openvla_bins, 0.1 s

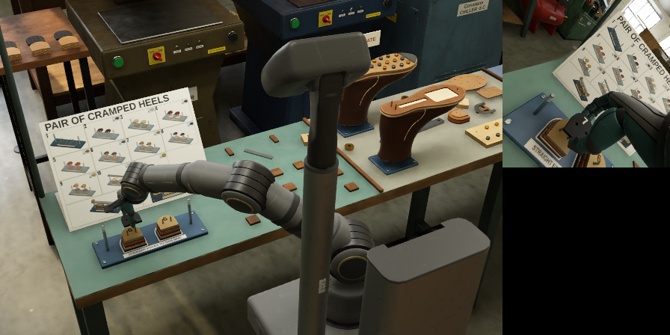R -308 126 1600, 2 81 59, -44 -52 73, 41, tips 13 12 104, 18 66 105, 4 66 105. Base. Camera 1133, -2 -81 -59

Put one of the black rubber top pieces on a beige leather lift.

128 131 130 128 128 128 84 128 128 128 128 128 128 128 128 128 128 128 128
